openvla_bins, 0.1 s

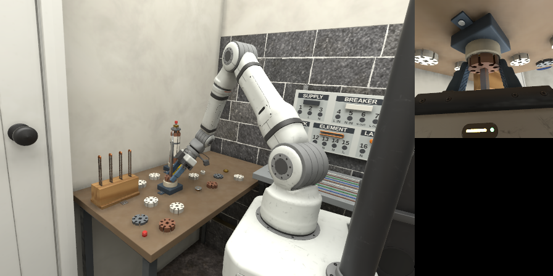R -156 166 947, -65 75 -9, 40 24 -88, 51. Base. Camera 450, 9 -97 -23

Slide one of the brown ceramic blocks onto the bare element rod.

128 128 128 128 128 128 157 128 128 128
